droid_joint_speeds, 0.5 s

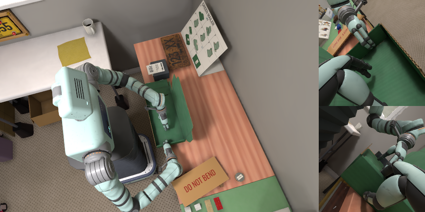R joints 6 36 -25 99 116 -72 -58, 329 -129 881, 3 43 -90, 5 90 44, 4, tips 12 33 102, 15 49 104, 3 50 104. L joints 29 20 -43 105 75 -95 7, 354 10 913, -2 12 -99, -18 98 12, 81, tips 13 11 103, 18 -89 104, 4 -77 108. Torso joints 366. Base. Camera 278 -418 2202, 6 39 -92, 96 -27 -5

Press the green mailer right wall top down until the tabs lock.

[0.13, 0.10, -0.19, 0.20, -0.47, 0.05, 0.50, 0.99, -0.002, 0.001, 0.001, 0.001, -0.002, 0.001, 0.000, 0.000, 0.000, 0.43, -0.28, -0.15, -0.44, 0.15, 0.07, -0.08, 0.00, 0.000, 0.000, 0.000, 0.000, 0.000, 0.000, -0.001, -0.012, -0.002, 0.001, 0.000, 0.000, 0.000]
